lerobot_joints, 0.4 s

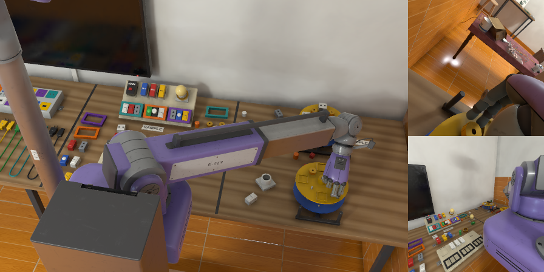R joints 53 77 238 -26 -103 133, 358 -563 101, 1 0 -100, -99 11 -1, 28, tips 14 25 122, 24 68 123, 6 68 122, -7 29 64, -17 31 56. Torso joints 702. Base. Camera -623 -305 1312, 68 13 -72, 19 -98 0
{"j1.pos": 53.3, "j2.pos": 77.2, "j3.pos": 237.6, "j4.pos": -26.4, "j5.pos": -102.8, "j6.pos": 133.2, "grip.pos": 30, "thumb_x.pos": 13.8, "thumb_y.pos": 24.9, "thumb_z.pos": 121.8, "index_x.pos": 23.7, "index_y.pos": 67.9, "index_z.pos": 122.6, "middle_x.pos": 5.6, "middle_y.pos": 67.7, "middle_z.pos": 122.1, "ring_x.pos": -7.4, "ring_y.pos": 28.8, "ring_z.pos": 64.1, "little_x.pos": -17.3, "little_y.pos": 31.2, "little_z.pos": 56.2, "t1.pos": 701.8, "forward.pos": 0.0, "left.pos": 0.0, "turn_left.pos": 0.0}

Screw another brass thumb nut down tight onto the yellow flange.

{"j1.pos": 52.0, "j2.pos": 75.1, "j3.pos": 135.7, "j4.pos": -38.1, "j5.pos": -70.8, "j6.pos": 89.6, "grip.pos": 32, "thumb_x.pos": 14.8, "thumb_y.pos": 24.7, "thumb_z.pos": 121.8, "index_x.pos": 23.6, "index_y.pos": 69.9, "index_z.pos": 122.6, "middle_x.pos": 6.6, "middle_y.pos": 70.2, "middle_z.pos": 122.3, "ring_x.pos": -9.0, "ring_y.pos": 31.9, "ring_z.pos": 73.5, "little_x.pos": -17.5, "little_y.pos": 31.3, "little_z.pos": 68.4, "t1.pos": 701.8, "forward.pos": 0.0, "left.pos": 0.0, "turn_left.pos": 0.0}
